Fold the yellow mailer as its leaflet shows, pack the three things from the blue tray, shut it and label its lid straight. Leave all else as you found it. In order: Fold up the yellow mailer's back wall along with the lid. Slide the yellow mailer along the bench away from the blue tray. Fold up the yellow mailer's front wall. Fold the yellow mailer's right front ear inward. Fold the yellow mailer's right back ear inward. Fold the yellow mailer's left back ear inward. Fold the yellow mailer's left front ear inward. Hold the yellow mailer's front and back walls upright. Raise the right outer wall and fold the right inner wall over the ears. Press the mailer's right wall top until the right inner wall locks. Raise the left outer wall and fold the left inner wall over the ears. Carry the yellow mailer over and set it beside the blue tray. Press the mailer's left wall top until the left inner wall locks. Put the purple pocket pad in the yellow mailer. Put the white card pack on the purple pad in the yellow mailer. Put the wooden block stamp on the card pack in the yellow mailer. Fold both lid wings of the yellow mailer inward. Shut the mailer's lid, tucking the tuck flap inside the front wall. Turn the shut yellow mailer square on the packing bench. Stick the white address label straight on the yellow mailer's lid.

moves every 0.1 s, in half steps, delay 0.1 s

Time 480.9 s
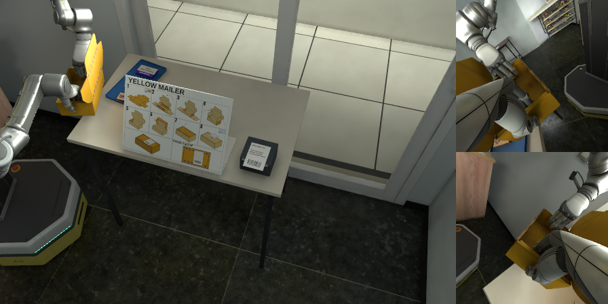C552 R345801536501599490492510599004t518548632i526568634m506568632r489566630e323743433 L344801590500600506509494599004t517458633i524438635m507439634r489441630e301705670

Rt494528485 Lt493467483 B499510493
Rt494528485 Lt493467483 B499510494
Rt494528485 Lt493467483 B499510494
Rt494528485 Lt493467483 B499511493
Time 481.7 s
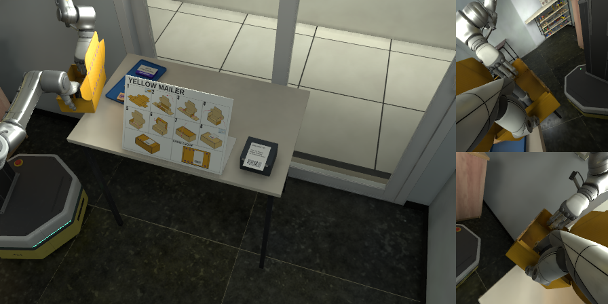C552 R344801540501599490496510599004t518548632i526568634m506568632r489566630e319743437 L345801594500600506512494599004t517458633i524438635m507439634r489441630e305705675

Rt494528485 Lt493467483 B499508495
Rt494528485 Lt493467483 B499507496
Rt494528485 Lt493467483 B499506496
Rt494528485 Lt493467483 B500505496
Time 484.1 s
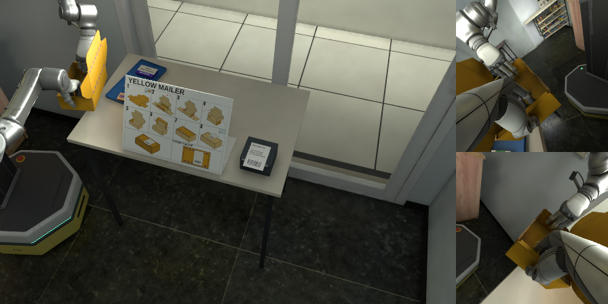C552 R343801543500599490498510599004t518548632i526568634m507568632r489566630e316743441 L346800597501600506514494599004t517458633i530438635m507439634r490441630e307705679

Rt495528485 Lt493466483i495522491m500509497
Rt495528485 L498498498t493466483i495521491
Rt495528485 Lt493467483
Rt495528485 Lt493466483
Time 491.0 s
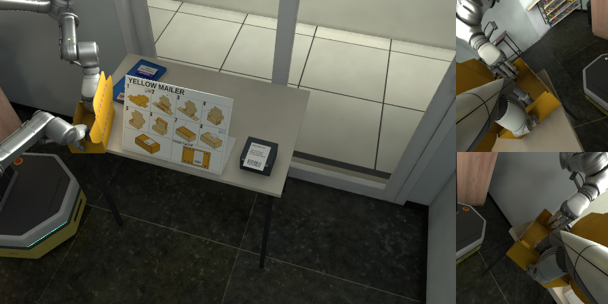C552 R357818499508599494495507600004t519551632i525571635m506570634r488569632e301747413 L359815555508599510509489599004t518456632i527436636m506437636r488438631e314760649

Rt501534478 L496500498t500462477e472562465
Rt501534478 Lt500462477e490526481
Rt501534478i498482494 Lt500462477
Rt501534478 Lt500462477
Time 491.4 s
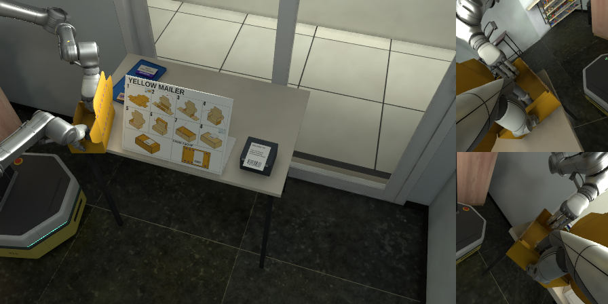C552 R357818499508599494495506600004t519551632i525571635m506570634r488569632e301747413 L358815555508599510509489599004t518456632i527436636m505437636r488438632e308772643

Rt501534478 Lt500462477
R497498506502500500500t500527485i498486496m500495499r500498500 Lt500463477
Rt500510496i499495499m500498500r500499500 Lt500463477
R499498506502500502500t500499500i500501500m500501500r500501500 Lt500463478
Lt500463478
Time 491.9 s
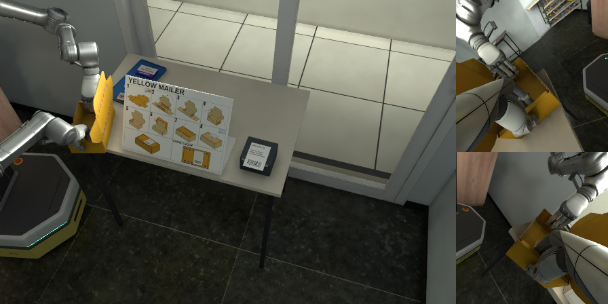C552 R357817499508600495495506600005t519550632i526571636m506571634r488570632e301747413 L358815555508599510509489599004t518456632i527436636m505437636r488438632e308772643

R500498504502500502500t500500499i500501500m500501500 Lt500463478
R500498504502502502500i500501500m500502500r500502500 Lt500462477
R500500504502502502500t500500499i500503500m500503500r500504500 Lt500462477
R497500506504502504500t499491500i500506500m500507500r500506500 Lt500462477
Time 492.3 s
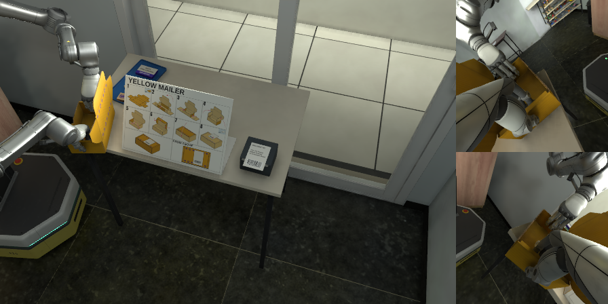C552 R357817500506600496495505600010t518546633i526572636m506572634r488571632e302747414 L358815555508599510509489599003t518456632i527436636m505437636r488438632e308772643

R495498509505502507500t497483501m500507501 Lt500463478
R495498509505502507500t497480501i499502500m500504501r501501500 Lt500462477i496518493
R497496508505504507500t498489501i499499500r501498499 Lt500462477
R497474506504510504500t499497501i500498500m500499501 Lt500462477
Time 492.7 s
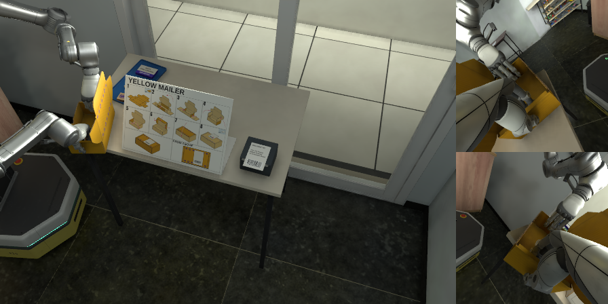C552 R357818502502600499496501600032t515530633i525578636m506579635r488576632e302748414 L358815555508599510509489599003t518456632i527435636m505437636r488438632e308772643

R498448504502518502500i500497499m500498500r500499500 Lt500462477
R498430502500524500500i500497500m500497500 Lt500462477
R496428504500526500500 Lt500462477
R491446507502524498500m500497500 Lt500462477
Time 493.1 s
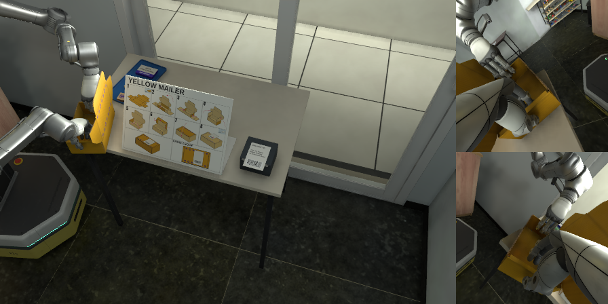C552 R357808503500600500509500600033t515527634i525575635m506577635r489574631e301744412 L358815554508599510509489599003t518456632i527435636m505437636r488438632e308772643

R486470517504522498500 Lt500462477
R479486528508526497500 Lt500463477
R471490539511532495500 Lt500463477
R465492546513534493500 Lt500463477
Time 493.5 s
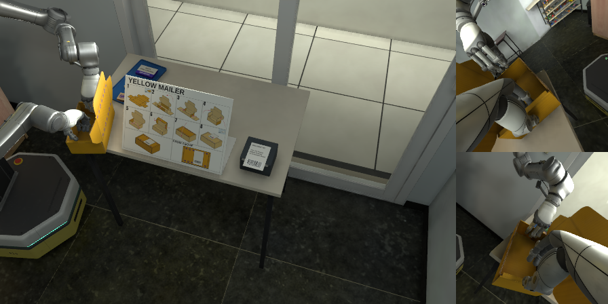C552 R354800506502600503527496596031t515527635i525574636m506574635r489574632e298744409 L358815554508599510509489599003t518456632i527435636m505436636r488438632e308772643

R462494548513534491500 Lt500463478
R462494548513534491500 Lt500463478
R465494546513534493500 Lt500463478
R464496548513536493500 Lt500463478
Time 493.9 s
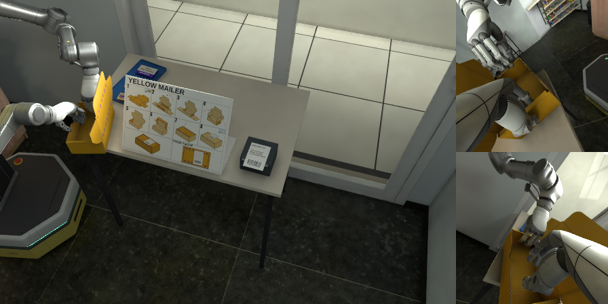C552 R347799516508599511550486585031t515527635i525574636m506574635r489574632e290760412 L358815554508599510509489599003t518455632i527435636m505436636r488438632e308772643

R466498549513536491500 Lt500463478i496519493
R472500549511534487500 Lt500463478
R478504552510532485500 Lt500463478
R484508553510532483500 Lt500463478
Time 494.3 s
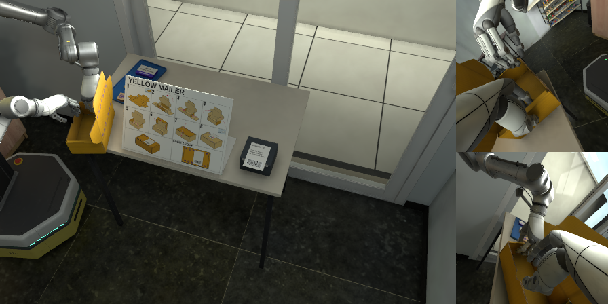C552 R342798527519597517569475568031t515527635i525574636m506574635r489574632e280781424 L358815554508599510509489599003t518455632i526435637m505436636r488438632e308772643

R488512553508532481500 Lt500463478i496520492
R490514553508532481500 Lt500463478
R490514553508532481500e441558598 Lt500463478
R490514553508532479500 Lt500463478
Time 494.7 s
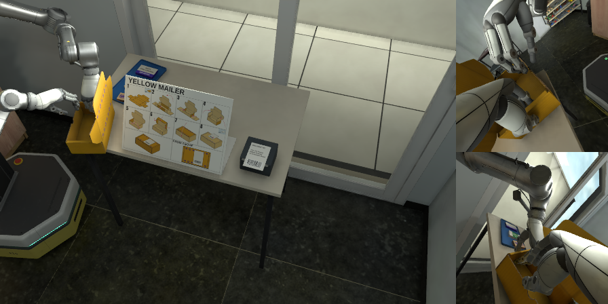C552 R340799538535592518579461547031t515527635i525574636m506574635r489574632e267799445 L358815554508599510509489599003t518455632i526435637m505436636r488438632e308772643

R492514553508530479500 Lt500463478
R490514553508530481500 Lt500463478
R490512553508530481500e456520588 Lt500463478
R493510545506526483500 Lt500463478
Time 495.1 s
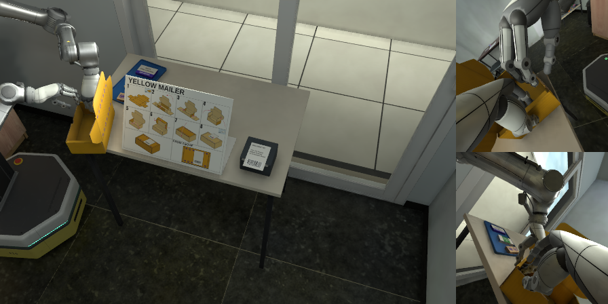C552 R339802549551585514581447525031t515527635i525574636m506574635r489574632e254808465 L358815555508599510509489599003t518455632i526435637m505436636r488438632e308772643

R494506534506520487500 Lt499463478
R496502518 Lt499463478
R498502504500504498500 Lt499463478
R498500498 Lt499463478
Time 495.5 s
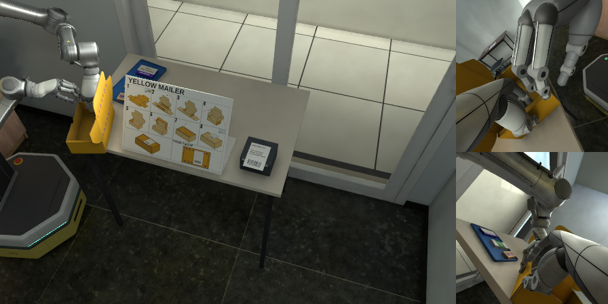C552 R339803557561579509578439511031t515527635i525574636m506574635r489574632e249809477 L358815555508599510509490599003t518455632i526435637m505436636r488438632e308772643

Lt499463478
R500500496 Lt499463478
R507510493502498500500 Lt499463478
R511520489502496498500 Lt499463478
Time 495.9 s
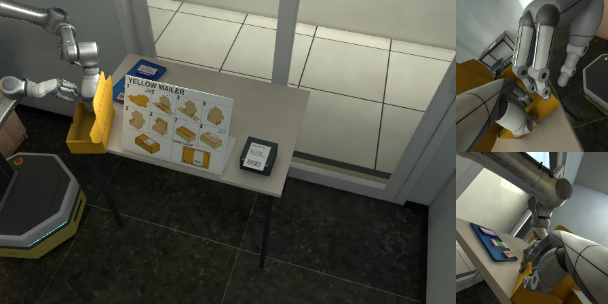C552 R339804556561579508578439510031t515527635i525574636m506574635r489574632e249809477 L358815555508599510509489599003t518455632i526435636m505436636r488438632e308772643

R509522491 Lt499463478
R503520494 Lt499463478
R498520498 Lt499463478
R498520498 Lt499463478i497521492
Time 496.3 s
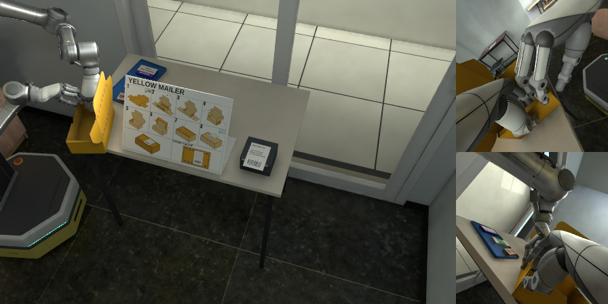C552 R341809555561578510578438511031t515527635i525574636m506575635r489574632e248809474 L358815555508599510509489599004t518455632i526435637m505436636r488438632e308772643

R498526498m501498500 Lt499463478
R500530498m501495501 Lt499463478i496520492
R504528498 Lt499463478i495519493
Rm500490501 Lt499463478i496519492
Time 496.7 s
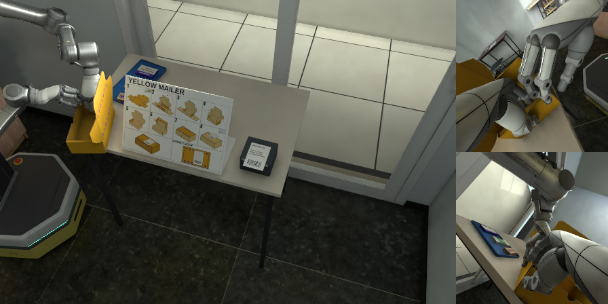C552 R340810555563577510576436511034t515527635i525574636m507581634r489574632e248809473 L358815555508599510509489599004t518455632i527435637m505436636r488438632e308772643

R506524499499500508500m500488501 Lt499463478i496521492
Rm500487501 Lt499463478
Rm500486501 Lt499463478i496520492
Rm500484500 Lt499464478i496521491
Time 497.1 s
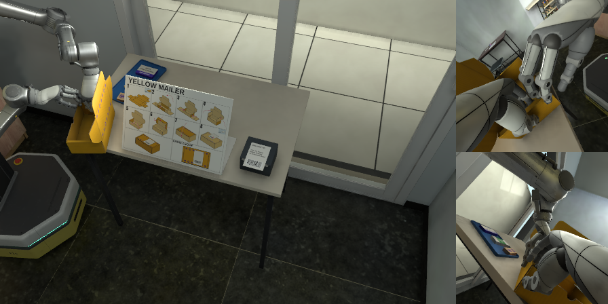C552 R340810555564576509576435511034t515527635i525574636m507581635r489574632e247809473 L358815555508599510509489599004t518455632i526435637m505436636r488438632e308772643

Rm500483500 Lt499464478
Rt500499500i500501500m500484499r500501500 Lt500465480i496519493
R504516498t499496500i500504500m500487499r500504500 Lt499482492i499509497m500504498r500502499
R498498500t499493500i500507500m500490499r500507500e506500503 L498496498498500502500t500501500i501500500m500500501r500499500
R490480499m500491499e506500505 Li501500500m500499500
